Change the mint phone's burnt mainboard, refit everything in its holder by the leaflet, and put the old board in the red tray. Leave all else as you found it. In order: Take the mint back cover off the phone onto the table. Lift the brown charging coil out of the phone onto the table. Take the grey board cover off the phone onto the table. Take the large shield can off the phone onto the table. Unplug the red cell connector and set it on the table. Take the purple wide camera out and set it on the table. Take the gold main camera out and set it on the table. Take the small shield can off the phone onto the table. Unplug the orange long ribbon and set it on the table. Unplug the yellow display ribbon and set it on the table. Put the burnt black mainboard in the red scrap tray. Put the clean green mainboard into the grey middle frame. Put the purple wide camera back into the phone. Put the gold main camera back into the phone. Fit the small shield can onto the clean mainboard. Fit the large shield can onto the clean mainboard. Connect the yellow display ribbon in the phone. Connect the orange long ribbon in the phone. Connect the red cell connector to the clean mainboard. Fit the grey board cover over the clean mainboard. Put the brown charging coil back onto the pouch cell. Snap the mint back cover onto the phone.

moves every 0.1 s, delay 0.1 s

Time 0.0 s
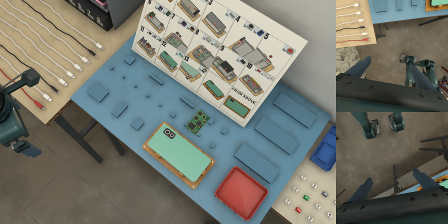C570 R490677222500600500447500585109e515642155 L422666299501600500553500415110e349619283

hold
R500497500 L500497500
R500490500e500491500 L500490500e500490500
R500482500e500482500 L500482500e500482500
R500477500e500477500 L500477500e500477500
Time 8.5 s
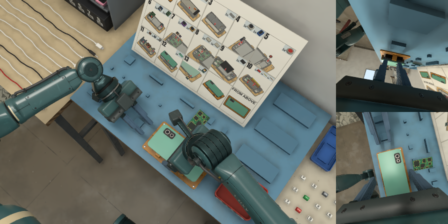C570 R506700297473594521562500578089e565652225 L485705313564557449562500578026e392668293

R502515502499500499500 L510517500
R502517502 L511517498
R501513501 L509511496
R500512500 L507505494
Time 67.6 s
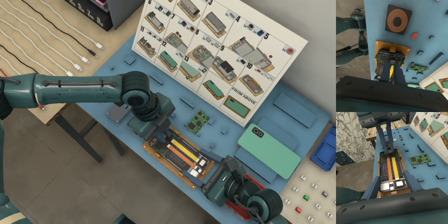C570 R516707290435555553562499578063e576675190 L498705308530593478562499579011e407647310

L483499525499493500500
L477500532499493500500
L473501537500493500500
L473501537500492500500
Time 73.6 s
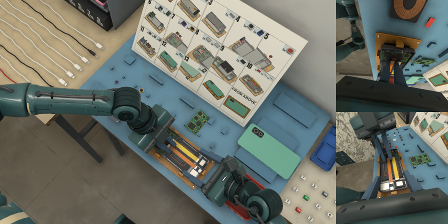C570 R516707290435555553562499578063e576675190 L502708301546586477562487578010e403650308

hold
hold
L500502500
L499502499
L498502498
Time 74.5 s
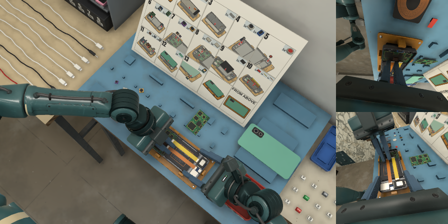C570 R516707290435555552562499578063e576675190 L502708300547585478561487578009e402649307

hold
hold
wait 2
L500502501496499503500
L501502502493497506500
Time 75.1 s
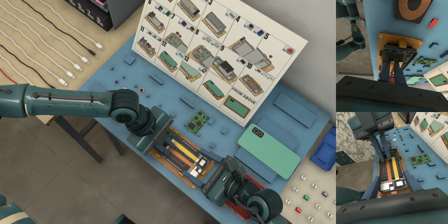C570 R516707290435555552562499578063e576675190 L502708300547585477561488578012e402650308

L501501502494498505500
hold
hold
hold
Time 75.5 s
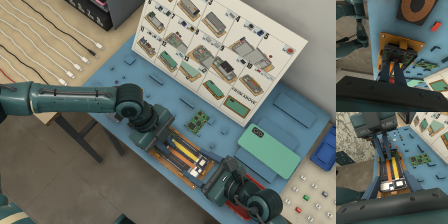C570 R516707290435555552562499578063e576675190 L502708300543586472560496580012e404650308

L501501501500500500497
hold
hold
L501501501500500500497
hold
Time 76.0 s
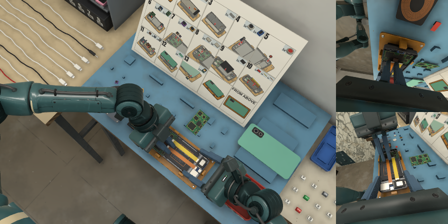C570 R516707290435555552562499578063e576675190 L502708300543586472560496580010e404650308

hold
L500498501
L500492500
L500489500
hold
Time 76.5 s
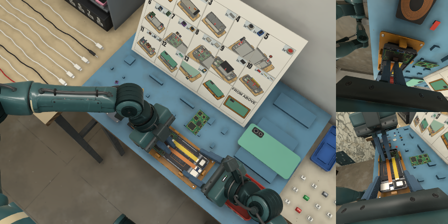C570 R516707290435555552562499578063e576675190 L502706300543586472560496580009e404649308

hold
hold
L493500508
L486499516
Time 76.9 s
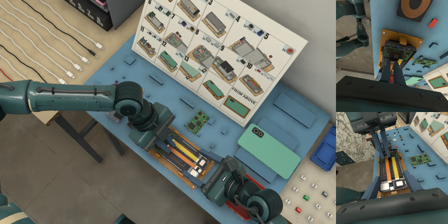C570 R516707290435555552562499578063e576675190 L502705300543586472560496580009e404649308

L485499529
L488500541e498493501
L493501548500501501500
L496501550
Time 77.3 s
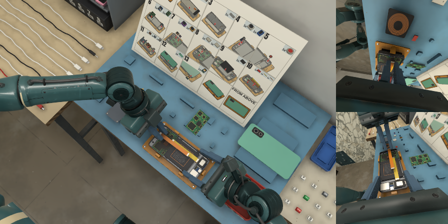C570 R516707290435555552562499578063e576675190 L495704314543586472560496580009e401646308

L499501551500501500500
L498503550
L499508544
L499515535
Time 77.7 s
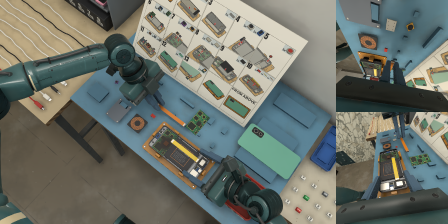C570 R516707290435555552562499578063e576675190 L494705334542586471561497579009e409648310

L500521521500501500500
L500524508
L500519502
L500511501
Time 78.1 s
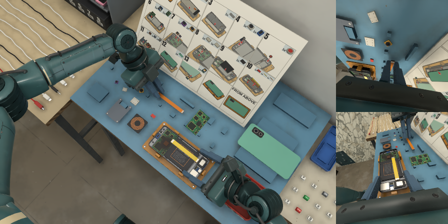C570 R516707290435555552562499578063e576675190 L493713342542586471562497579009e414651310

L501505501
hold
hold
L500504500500500501513
hold
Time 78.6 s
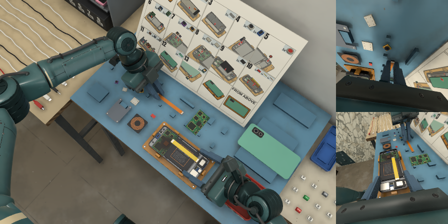C570 R516707290435555553562499578063e576675190 L493714342542586471562496579009e414652310

hold
hold
L499501499
L499496499
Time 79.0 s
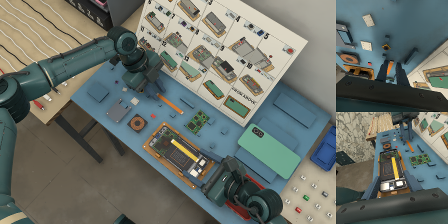C570 R516707290435555553562499578063e576675190 L494714342542586471562496579022e414652311

L500488499
L502480499
L505480489499500501493
L509486473e490492500
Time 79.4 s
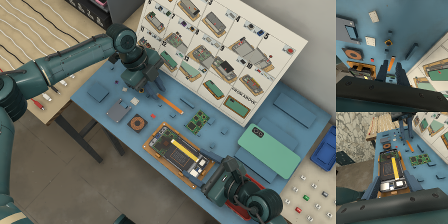C570 R516707290435555552562499578063e576675190 L494708341541586471562497579022e412649311

L513493460e489494499
L514498454
L514500454499500500500
L514501455498500501500
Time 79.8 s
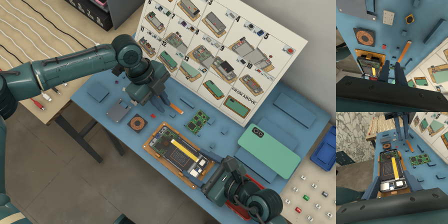C570 R516707290435555552562499578063e576675190 L499705324541587471562498579015e408648310

L513501460
L511501467
L507502476499500501500
L505503485
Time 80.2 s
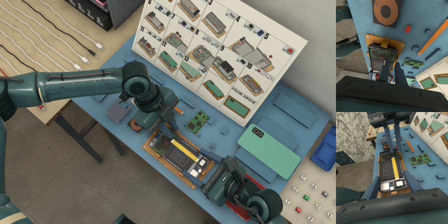C570 R516707290435555552562499578063e576675190 L504705308540587470562499579015e409649310

L503503493
L502502498499501500500
hold
hold
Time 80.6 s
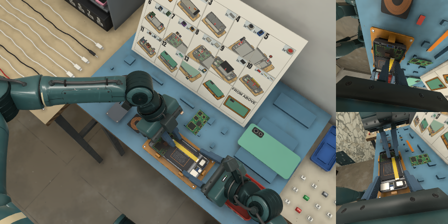C570 R516707290435555552562499578063e576675190 L505705305539586469562500578015e410650310

hold
L500503500
L499505499500499499500
L499507499
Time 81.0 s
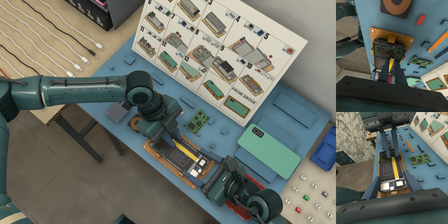C570 R516707290435555552562499578063e576675190 L505706305540586469562500579015e410650310

L500508500
L501506501
hold
hold
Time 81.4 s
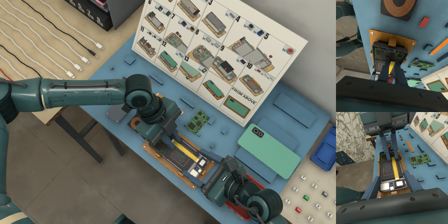C570 R516707290435555552562499578063e576675190 L505708304540586469562500579015e409651310

L500501501500500500496
hold
L501501501499500500497
hold
L501501501500500500497
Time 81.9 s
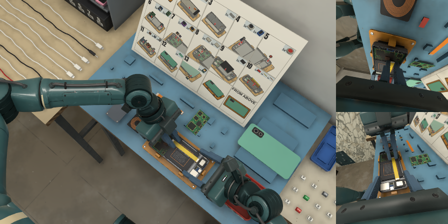C570 R516707290435555552562499578063e576675190 L505708305540586468562500579011e410651310

hold
L500500501
L500498501
L500497501
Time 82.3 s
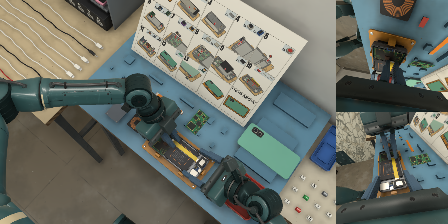C570 R516707290435555552562499578063e576675190 L505708305540586469562500579010e409651310

hold
L501500501
L501500501
L501498501
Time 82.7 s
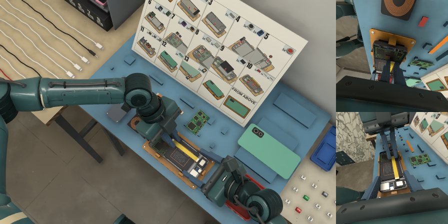C570 R516707290435555552562499578063e576675190 L505707305540586469562500579010e409650310

L500496501
L500495501
hold
hold
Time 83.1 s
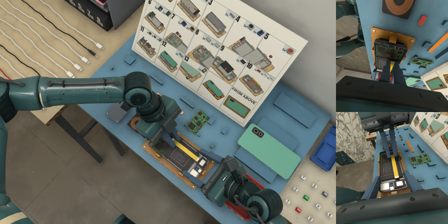C570 R516707290435555552562499578063e576675190 L505705305540586469562500579010e409650310

hold
L493499507
L485498515
L479499528
